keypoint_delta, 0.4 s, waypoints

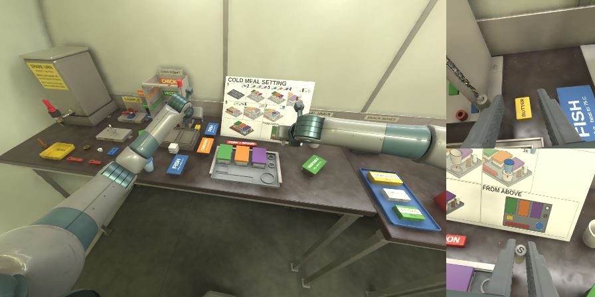R 270 448 567, 11 69 71, 99 0 -16, 17. L -147 475 763, 8 69 72, 99 0 -11, 51. Base. Camera 545, 0 67 74, 100 0 0

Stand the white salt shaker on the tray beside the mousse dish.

R449514469505500500496499501 L499501500502499500502500501 B500499500
